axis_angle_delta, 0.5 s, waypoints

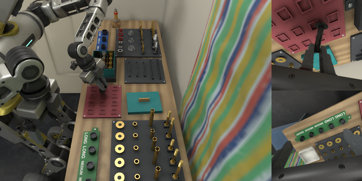R 342 -307 270, 0 0 -100, 0 100 0, 110. L 386 43 77, 42 6 -91, 35 91 22, 13. Base. Camera 619 -617 777, -9 68 -72, 99 17 4

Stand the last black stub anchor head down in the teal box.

right position: 0.0 0.0 0.0
left position: 1.1 -0.9 0.4; rotation: -0.43 -0.77 0.48 20.9; gripper: 0.8
base: 0.0 0.0 0.0
